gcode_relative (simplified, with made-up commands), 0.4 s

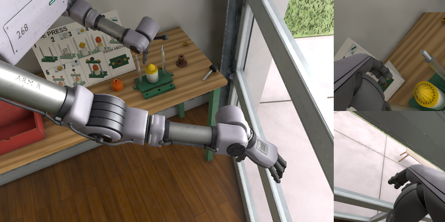R 622 24 184, 0 0 -100, 100 0 0, 96, tips 15 -12 123, 26 105 124, 5 106 125, -16 106 122, -40 102 103. L 88 456 173, -16 -10 -98, 55 -83 0, 70, tips 15 -4 124, 24 -89 125, 5 -89 125, -11 -40 66, -27 -38 60. Base. Camera 518 -442 961, -23 60 -77, 96 27 -7

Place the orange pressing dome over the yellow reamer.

T2 G91 G1 X-67.3 Y-42.3 Z-30.0 A0.0 B0.2 C3.6 S70.3
